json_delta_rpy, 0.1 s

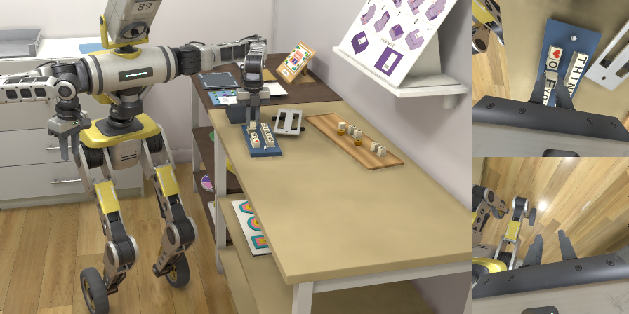R 270 -282 103, -12 -6 -99, 47 -88 0, 30. L 269 355 65, 0 0 -100, 43 90 0, 19. Base. Camera 1723 -636 792, -76 48 -44, 53 85 1

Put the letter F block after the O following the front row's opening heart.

{"left": {"position": {"x": 0.1, "y": -0.3, "z": -6.0}, "grip": 0.09}}
